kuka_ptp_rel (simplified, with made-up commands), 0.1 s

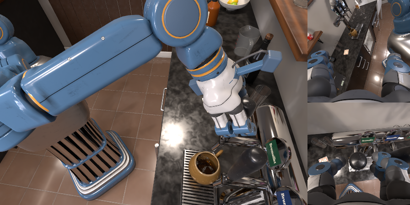R joints 92 45 102 71 87 -77 -52, 405 -694 1421, 36 -51 -78, -81 -58 0, 51, tips 0 -38 116, 15 35 118, -15 36 117. L joints -8 7 -5 97 38 82 -36, 390 63 1504, -10 -84 -54, -85 35 -38, 115, tips 0 72 116, 15 -71 117, -15 -71 117. Torso joints 409. Camera 177 -756 1715, 30 50 -81, 80 -59 -6

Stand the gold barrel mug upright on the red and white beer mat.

R: PTP_REL {A1 1.52, A2 -1.03, A3 1.46, A4 1.33, A5 0.84, A6 -0.55, A7 0.56}
R: GRIP(50.1)
R: SET_middle({middle_x 0.1, middle_y -1.4, middle_z -0.1})
